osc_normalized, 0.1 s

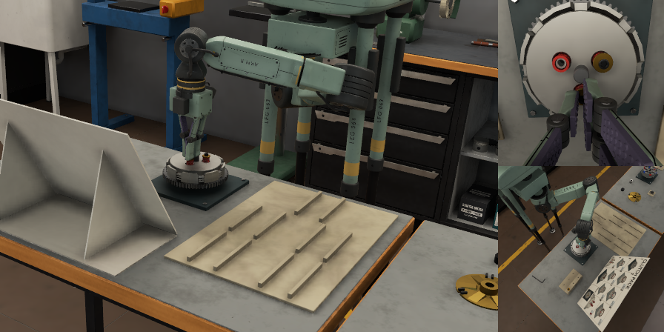R 649 -54 95, 0 0 -100, 2 100 0, 5. Base. Camera 1826 771 655, -80 -45 -38, -51 86 5

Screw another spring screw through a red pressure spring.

[-0.002, 0.000, 0.000, 0.000, 0.001, -0.231, 1.00, 0.000, 0.000, 0.000]
